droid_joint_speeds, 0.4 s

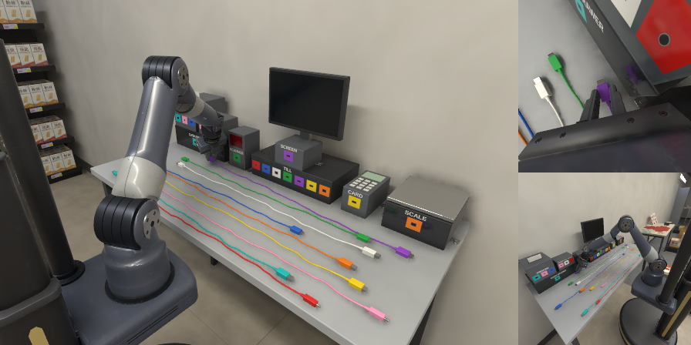R joints -28 46 74 28 34 -67, 582 346 36, 29 45 -84, 94 -28 18, 21. Torso joints 437. Base. Camera -187 -618 551, 67 60 -44, 67 -74 0

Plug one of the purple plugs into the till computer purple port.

[0.14, -0.52, 0.42, 0.01, 0.23, 0.54, 1.00, 0.000, 0.000, 0.000, 0.000]
